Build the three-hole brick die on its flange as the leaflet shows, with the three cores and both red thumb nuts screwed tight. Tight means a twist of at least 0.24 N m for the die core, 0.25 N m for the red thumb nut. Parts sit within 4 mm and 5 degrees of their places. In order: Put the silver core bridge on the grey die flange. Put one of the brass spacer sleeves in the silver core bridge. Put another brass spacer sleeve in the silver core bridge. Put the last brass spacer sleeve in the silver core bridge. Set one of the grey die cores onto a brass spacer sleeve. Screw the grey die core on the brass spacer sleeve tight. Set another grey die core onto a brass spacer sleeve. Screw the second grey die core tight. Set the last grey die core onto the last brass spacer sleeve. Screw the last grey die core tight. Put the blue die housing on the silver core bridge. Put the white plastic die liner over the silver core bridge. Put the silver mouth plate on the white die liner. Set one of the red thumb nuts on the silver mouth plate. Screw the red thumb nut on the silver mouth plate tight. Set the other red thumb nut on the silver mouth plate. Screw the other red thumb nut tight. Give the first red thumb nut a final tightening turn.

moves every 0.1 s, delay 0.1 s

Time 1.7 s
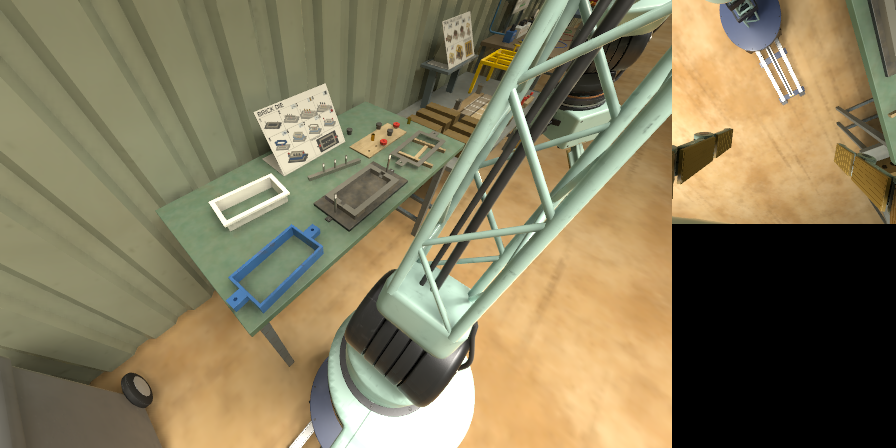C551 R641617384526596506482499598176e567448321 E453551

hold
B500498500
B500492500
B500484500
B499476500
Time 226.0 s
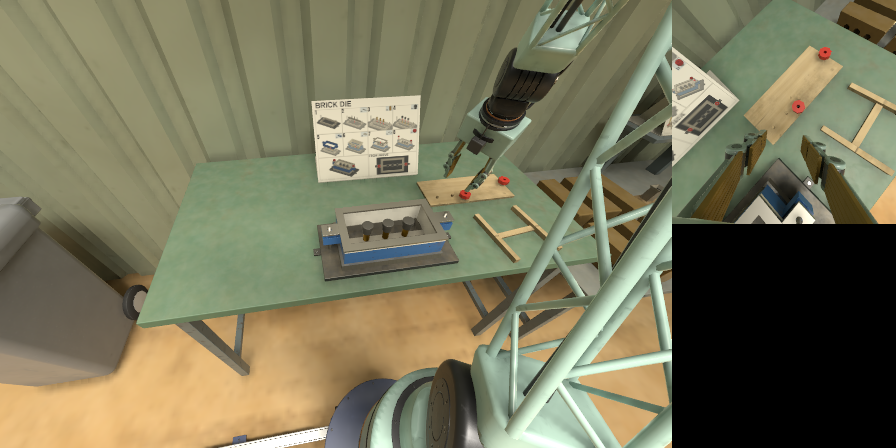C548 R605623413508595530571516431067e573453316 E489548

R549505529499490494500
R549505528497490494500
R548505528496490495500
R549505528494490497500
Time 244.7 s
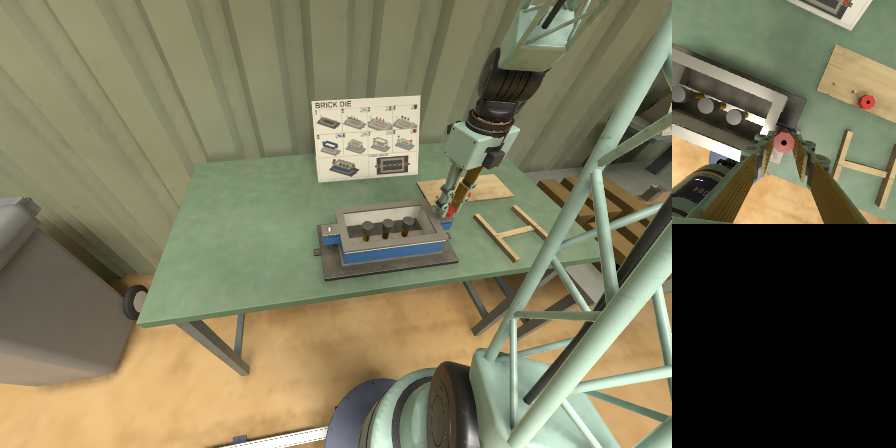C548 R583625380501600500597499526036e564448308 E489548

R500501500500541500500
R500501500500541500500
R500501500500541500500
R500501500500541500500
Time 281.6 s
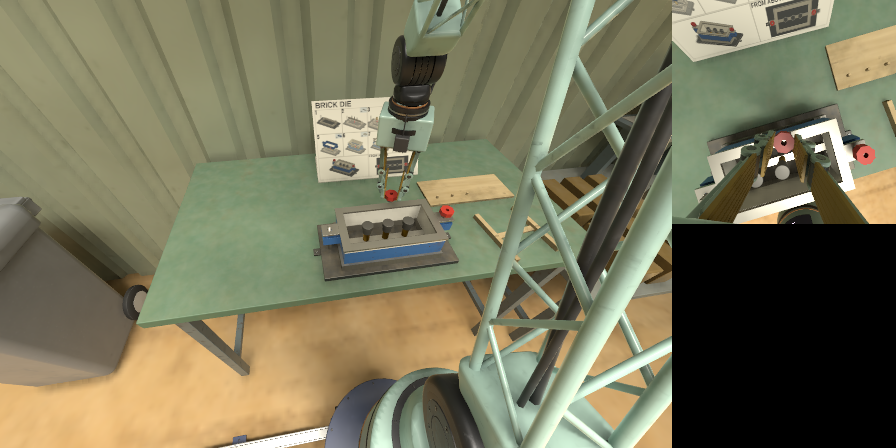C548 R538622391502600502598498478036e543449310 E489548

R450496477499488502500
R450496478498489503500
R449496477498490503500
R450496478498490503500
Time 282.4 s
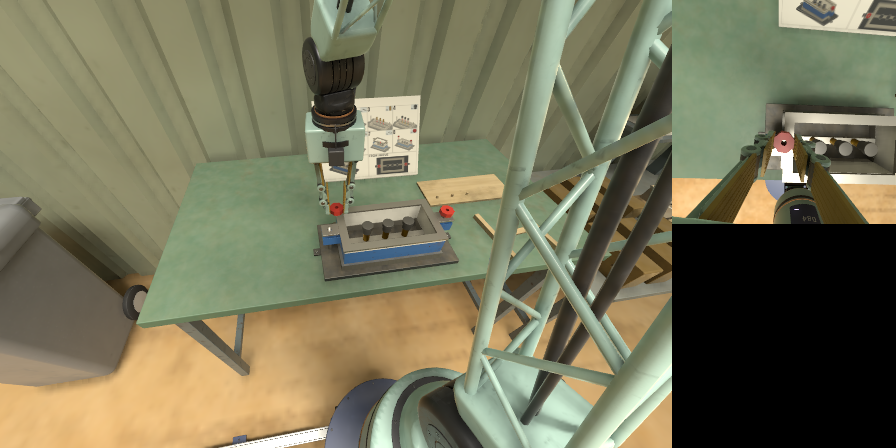C548 R498619373502600502600498508036e529446300 E489548

R495502498499499502500
R500500500
hold
hold
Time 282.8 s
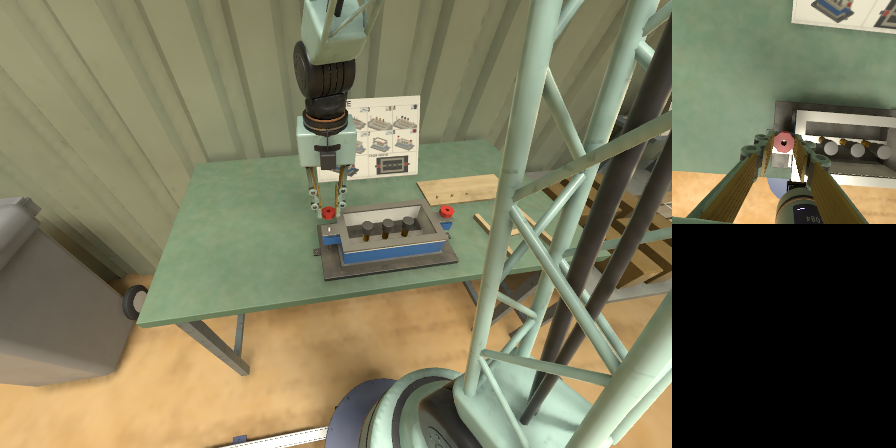C548 R496620372500600501600500509036e529447300 E489548

hold
R500501499
R500501497
R500501495
R500501495
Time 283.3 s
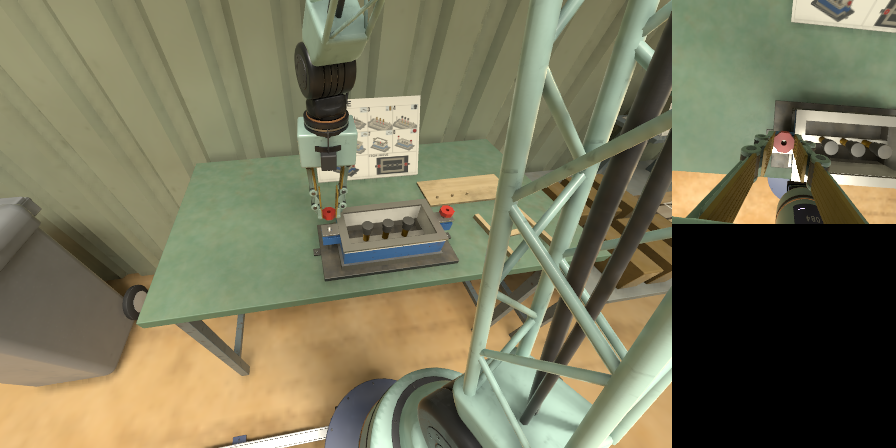C548 R496620371500600501600500509036e528446300 E489548

R500502495499500500500
R500502495
R500502494
R500501494
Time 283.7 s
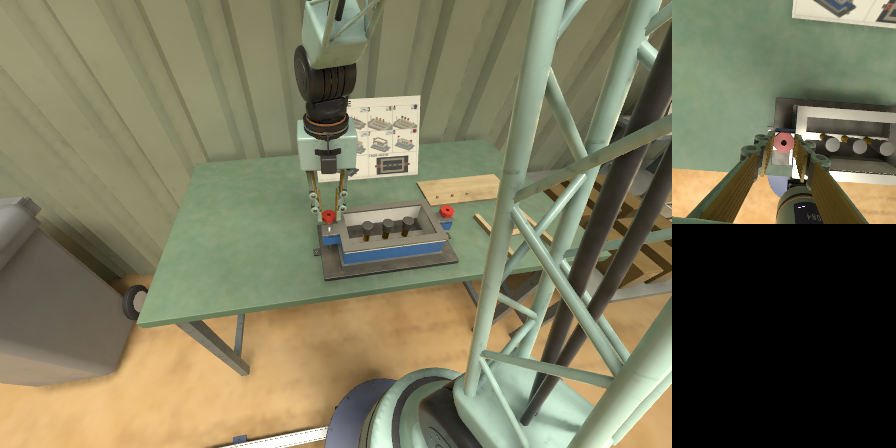C548 R496621369500600500600500509036e528446300 E489548

R500501495
R500501495
R500503496
R500504498
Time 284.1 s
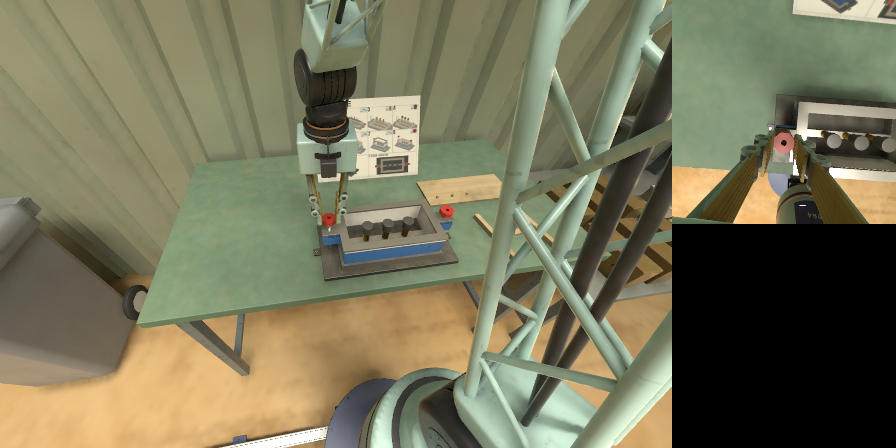C548 R496622367500600500600500509036e528446299 E489548

R500505500
R500505500
R500505500
R500506500
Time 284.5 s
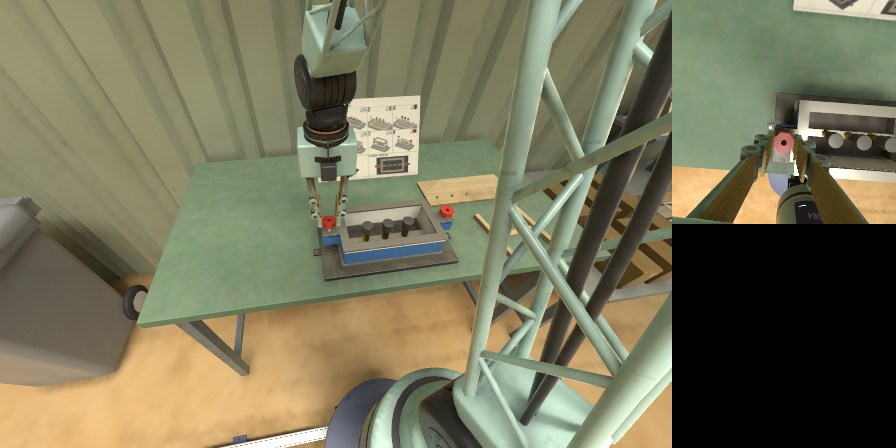C548 R496624367500600500600500509036e527447301 E489548

R500506500
R500500500
hold
hold
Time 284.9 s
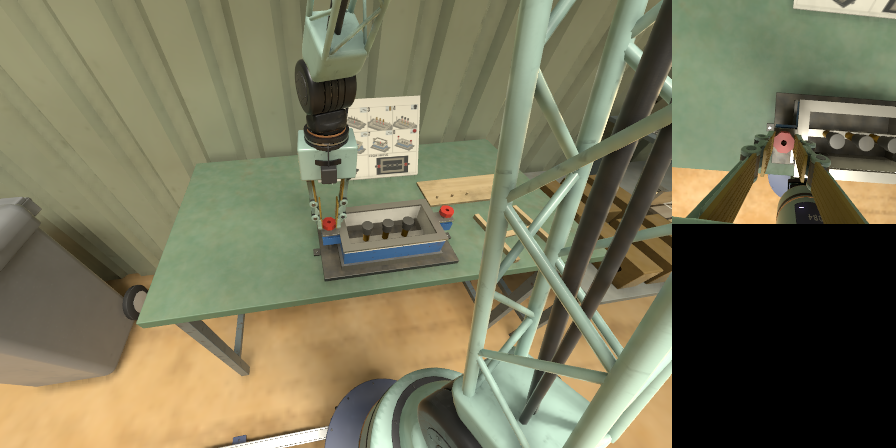C548 R496625366500600500600500509036e527447301 E489548

hold
hold
hold
R500500500500503500500
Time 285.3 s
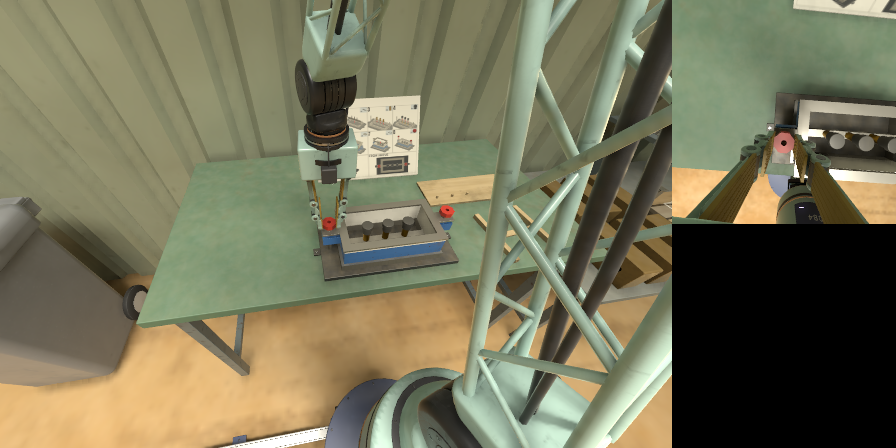C548 R496625366500600500600500509036e527447301 E489548

R500500500500517500500
R500500500500532500500
R500500500500540500500
R500500500500541500500
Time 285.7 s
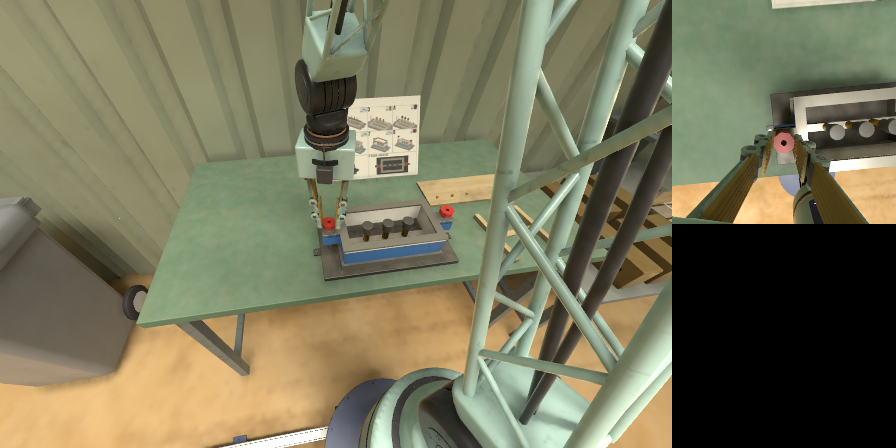C548 R496625366500600500597500477036e527447301 E489548

R499500500500540500500
R499500501500540500500
R499500501500541500500
R499500501500541500500
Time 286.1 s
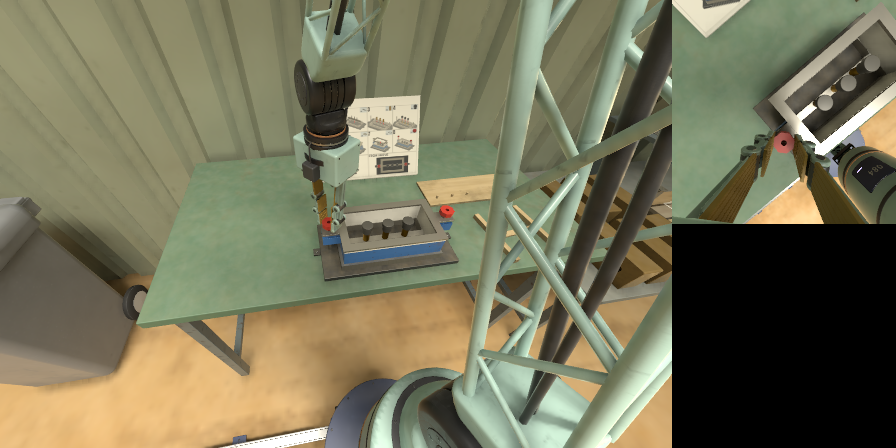C548 R496625366500600500567500425036e527447301 E489548

R499500501500540500500
R499500501500540501500
R499500501500541501500
R499500501500541500500
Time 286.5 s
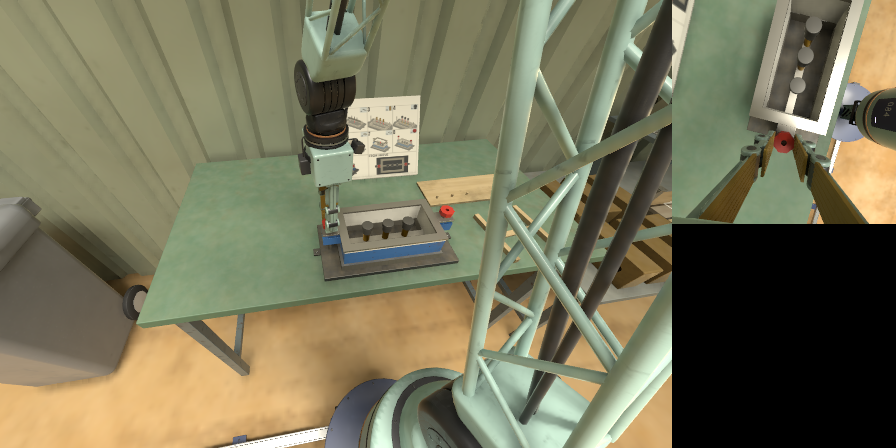C548 R496625366500600500512500401036e527447301 E489548

R499500501500541500500
R499500501500541501500
R499500501500541500500
R499500501500540500500
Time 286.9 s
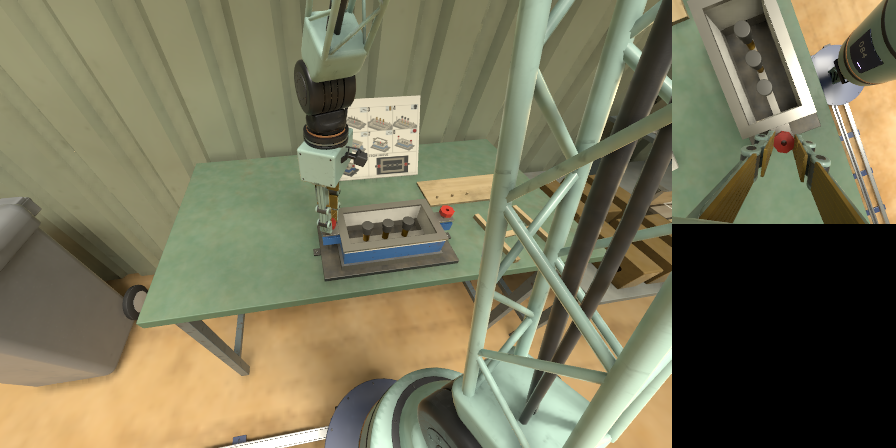C548 R496625366500600500452500412036e527447301 E489548

R499500501501535501500
R499500501501520501500
hold
hold
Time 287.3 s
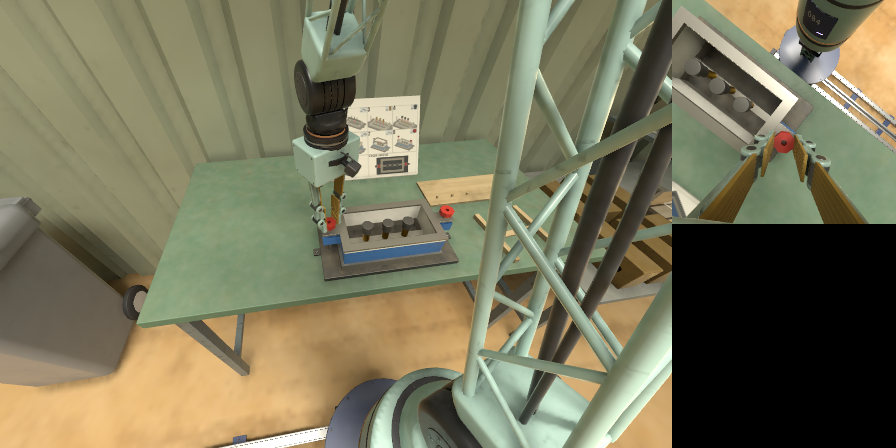C548 R496625366500600500421500438036e527447301 E489548

R500500500500500500500
hold
hold
hold
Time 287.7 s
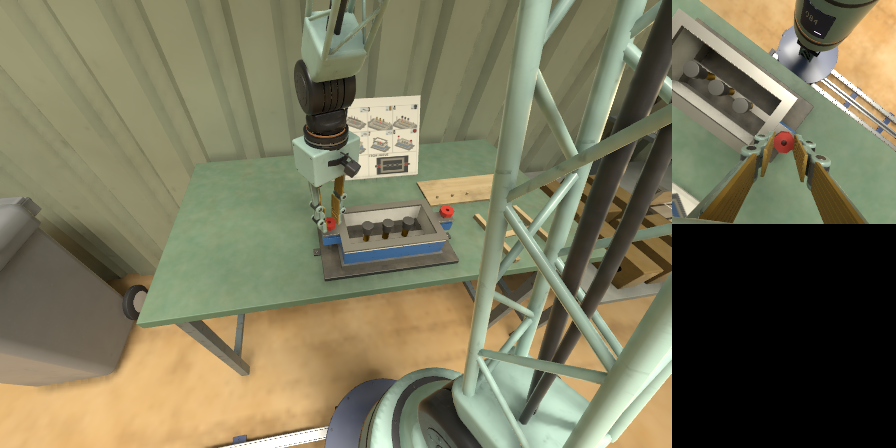C548 R496625366500600500421500438036e527447301 E489548

hold
hold
hold
hold
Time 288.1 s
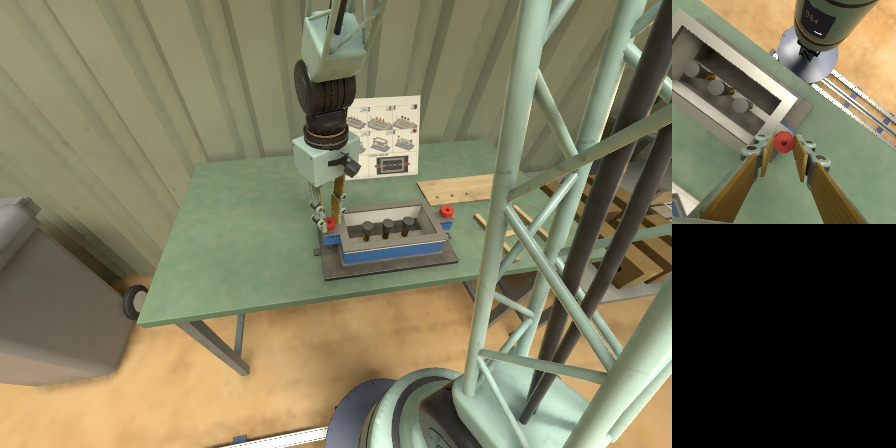C548 R496625366500600500421500438036e527447301 E489548

hold
R500500501500500500514
hold
R499500501501499500500
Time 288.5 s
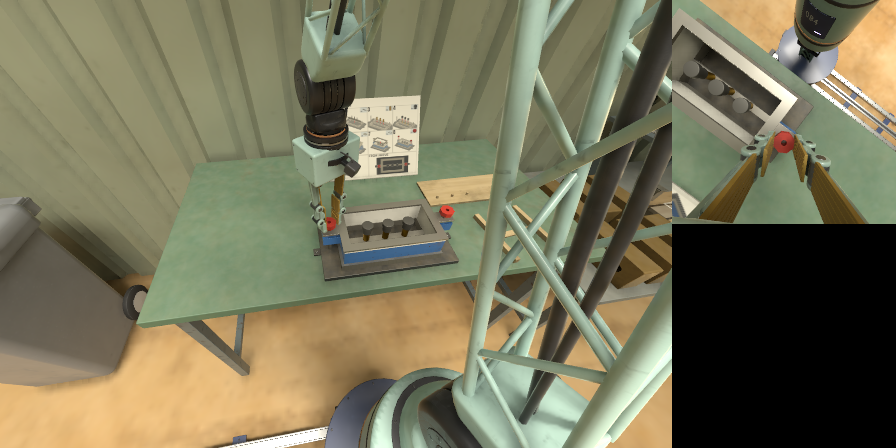C548 R496625366500600500421500438038e527447301 E489548

R499500501501496500500
R500500500500482500500
R501500500500467500500
R500500500500460500500
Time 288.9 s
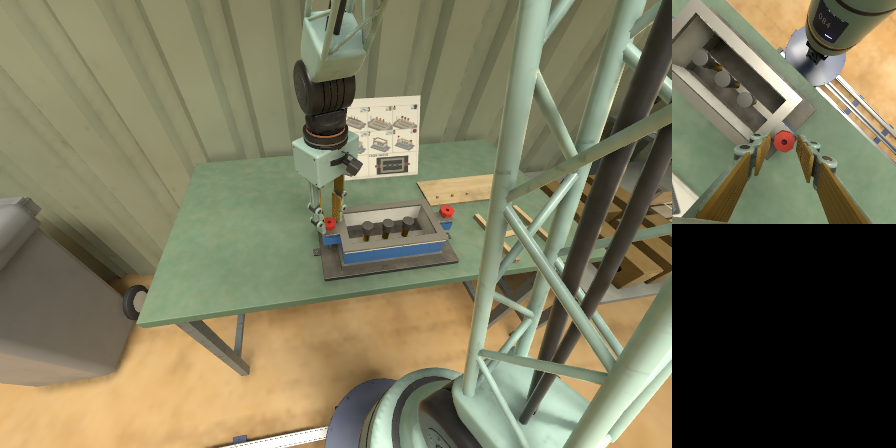C548 R496625366500600500440500420050e527447301 E489548

R500500500500459500500
R500500501500459500500
R500500500500459500500
R500500500500459500500
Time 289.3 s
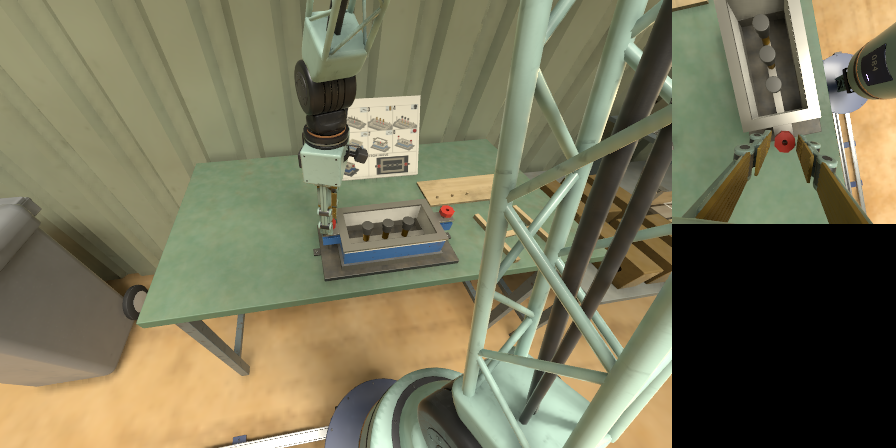C548 R496625367500600500497500400050e527447301 E489548

R500500500500459500500
R500500500500459500500
R500500500500459500500
R500500500500459500500
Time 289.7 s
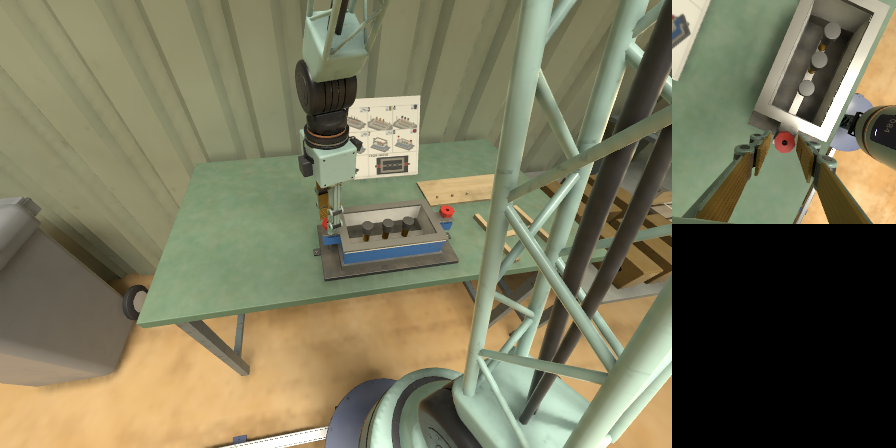C548 R496625367500600500556501417050e527447301 E489548

R500500500500459500500
R500500500500459500500
R500500500500459499500
R500500500500459499500
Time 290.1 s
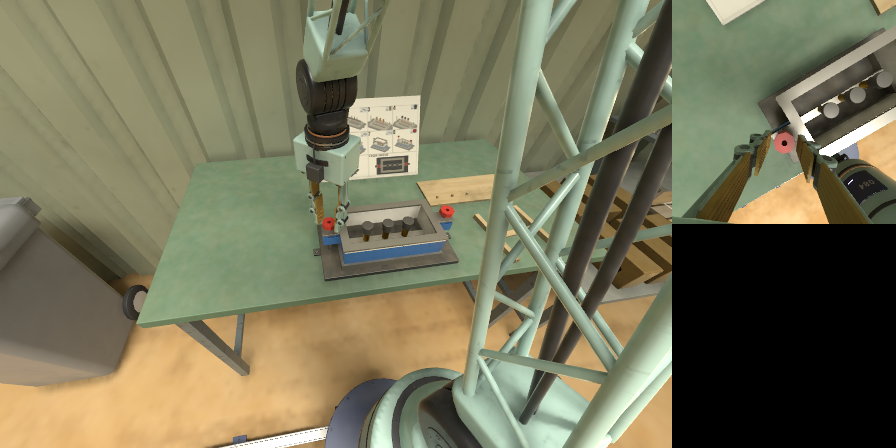C548 R496625367500600500593500464050e527447301 E489548

R500500500500459500500
R500500500500459500500
R500500500500459500500
R500500500500459500500
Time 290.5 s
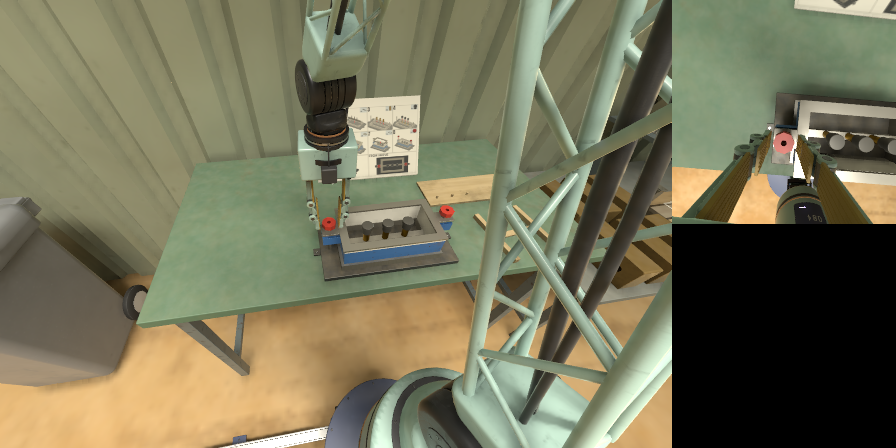C548 R496625367500600500597500525050e527447301 E489548

R500500500500459500500
R500500500500460500500
R500500500500460500500
R500500500500459500500
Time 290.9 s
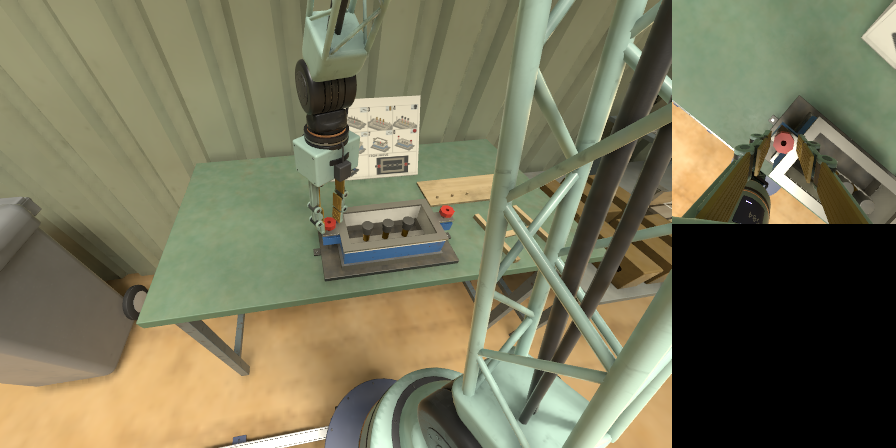C548 R496625367500600500565500576050e527447301 E489548

R500500500500459500500
R500500500500459500500
R500500500500459500500
R500500500500459500500
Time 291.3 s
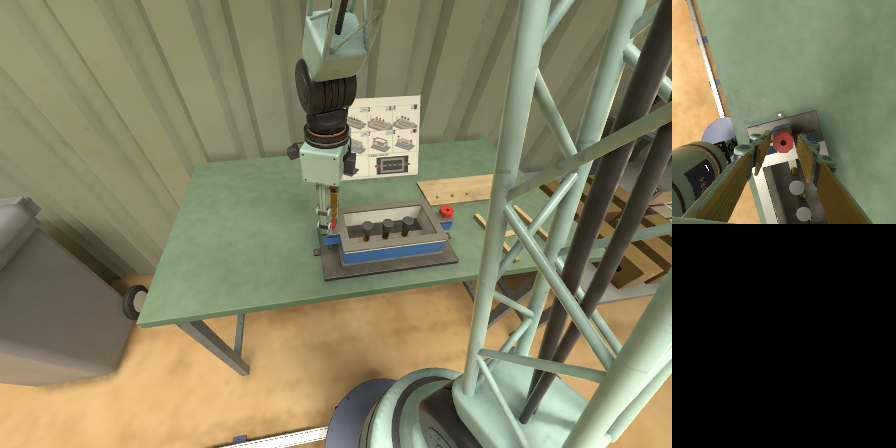C548 R496625367500600500508500600050e527447301 E489548

R500501500500460500500
R500500500500460500500
R500500500500459500500
R500500500501459500500
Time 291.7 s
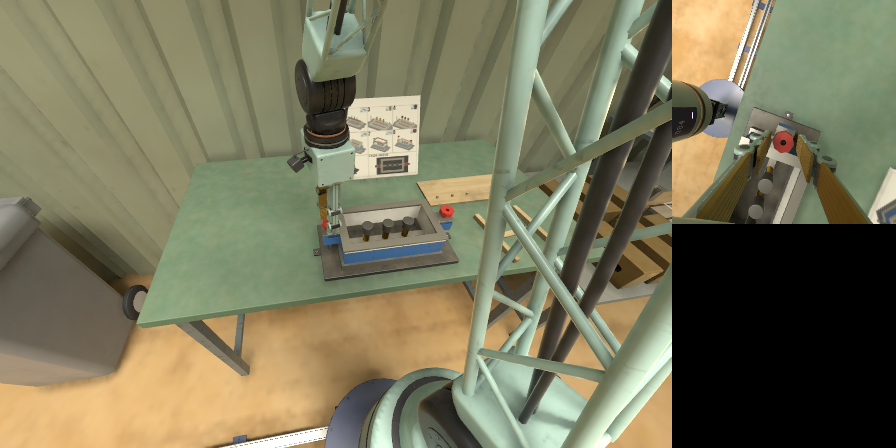C548 R496625367500600499450500586050e527447302 E489548

R500500500500459500500
R500500499500459500500
R500500500500459500500
R500500500500459500500
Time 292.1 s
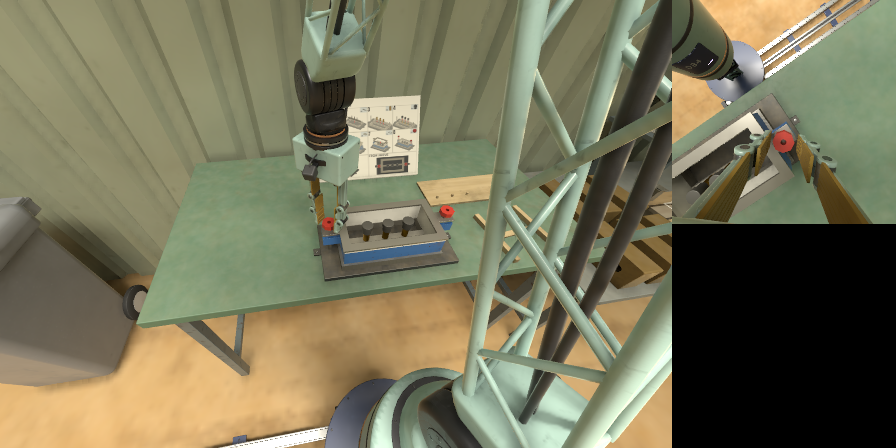C548 R496625366500600500409500541050e527447301 E489548

R500500500500467500500
R500500500500483500500
R500500500500495500475
R500500500500500500500
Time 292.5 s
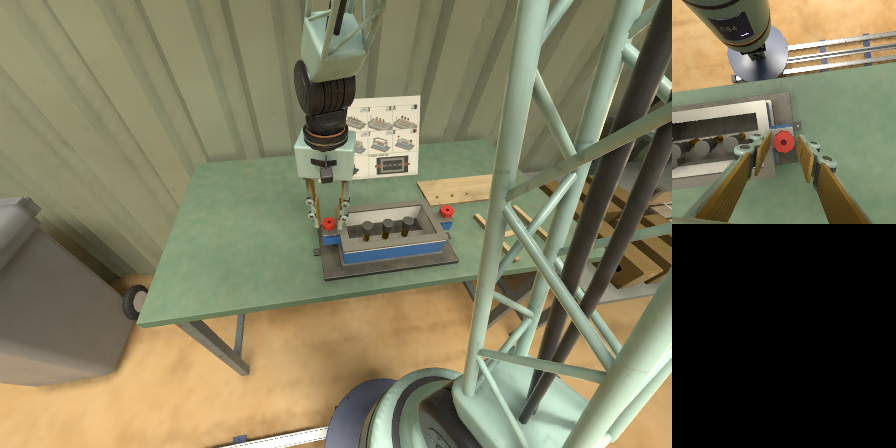C548 R496625367500600500401500511050e527447301 E489548

R500500500
R500500500500502500500
R500500500500509500500
R500500500500524500500
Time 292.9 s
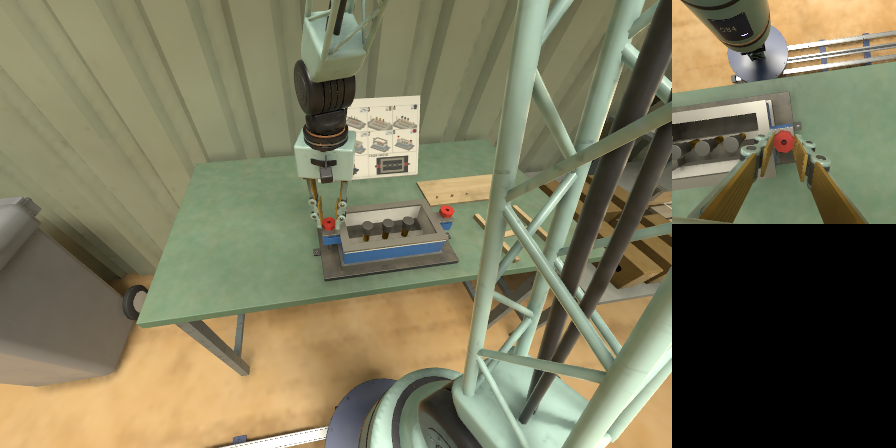C548 R496625366500600500401500517036e527447301 E489548

R500500500500536500500
R500500500500541500500
R500500500500541500500
R499500501500541500500
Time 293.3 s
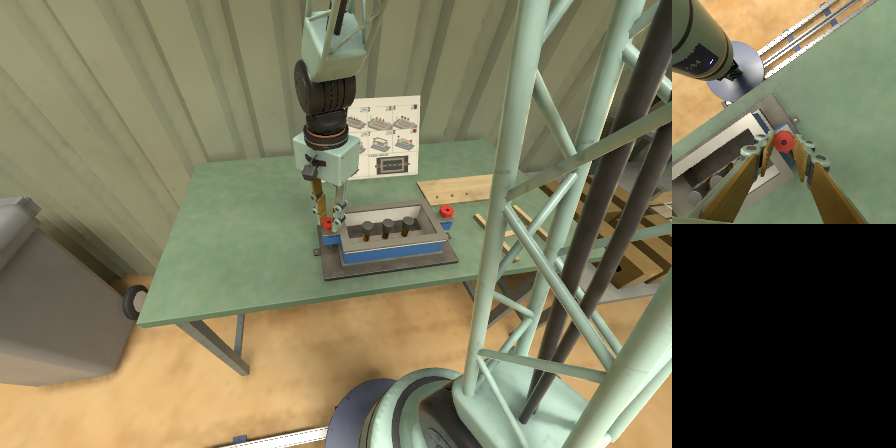C548 R496625366500600500426500567036e527447301 E489548

R499500501500541500500
R499500501500541500500
R499500501500541500500
R499500501500541500500
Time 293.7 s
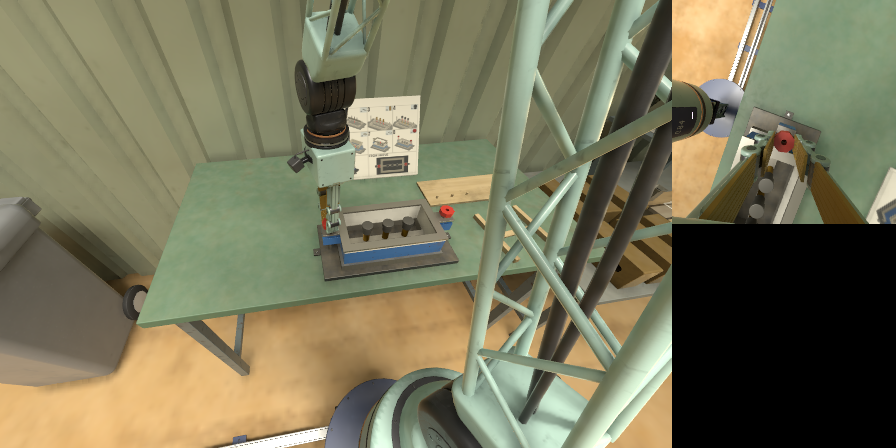C548 R496625366500600500478500598036e527447302 E489548

R499500501500541500500
R499500501500541500500
R499500501500541500500
R499500501500541500500
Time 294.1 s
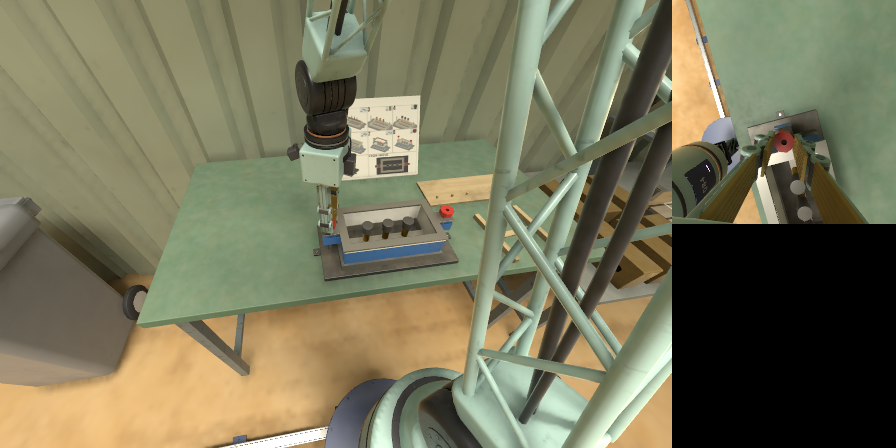C548 R496625366500600500539500592036e527447302 E489548

R499500501500541500500
R499500501500541500500
R499500501500540500500
R499500501500540500500
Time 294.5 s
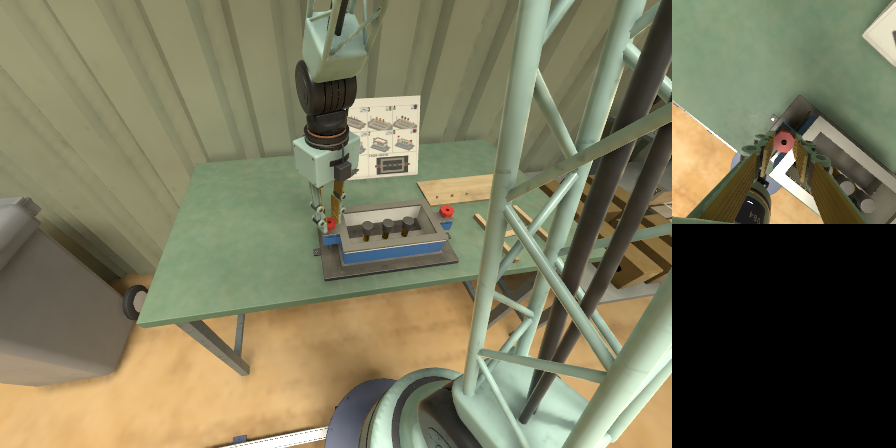C548 R496625366500600500585500553036e527447301 E489548

R499500502500541500500
R499500502500541500500
R500500502500541500500
R500500502500541500500
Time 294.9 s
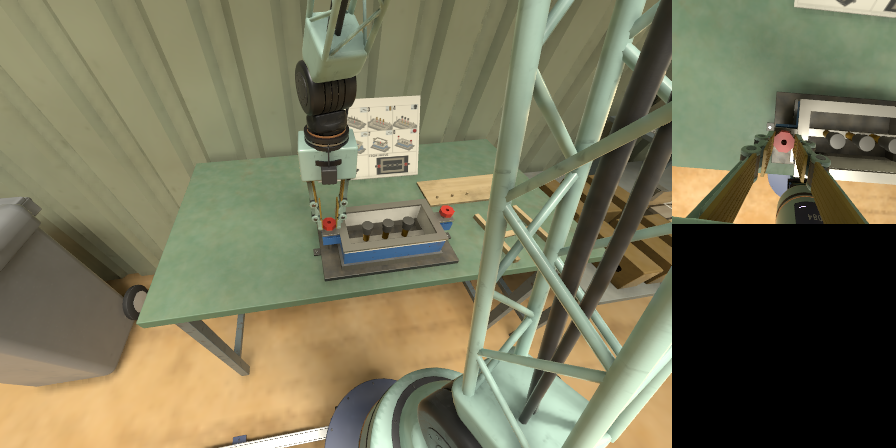C548 R496625366500600500600500494036e527447302 E489548

R500500502500541500500
R500500502500541500500
R500500502500541500500
R500500502500541500500
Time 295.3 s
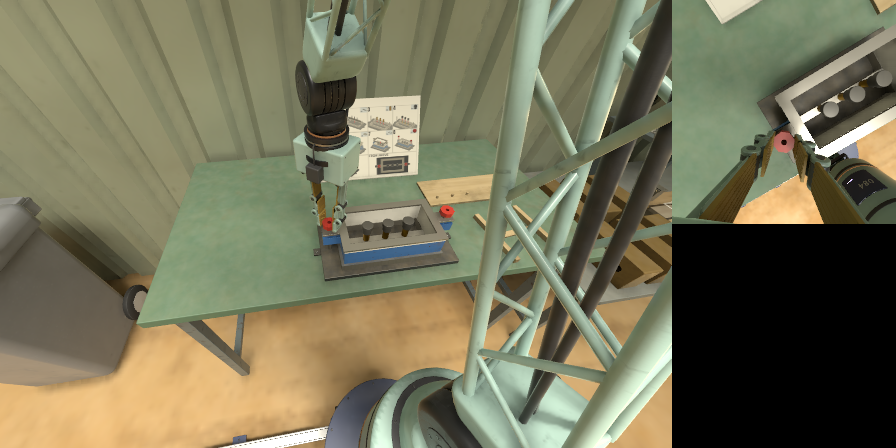C548 R496626366500600500578500438036e527447302 E489548

R500500501500541500500
R500500501500541500500
R500500501500541500500
R500500501500541500500
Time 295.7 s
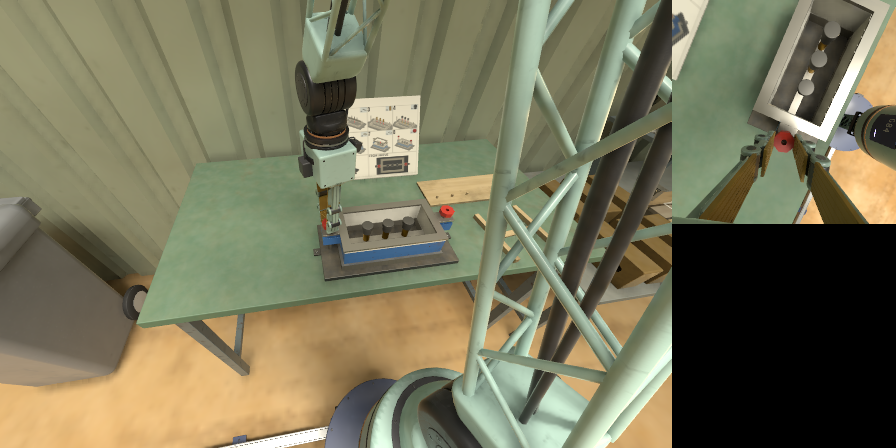C548 R496626366500600500527500404036e527447301 E489548

R500500501500540500500
R500500501500541500500
R500500501500541500500
R500500501500541500500
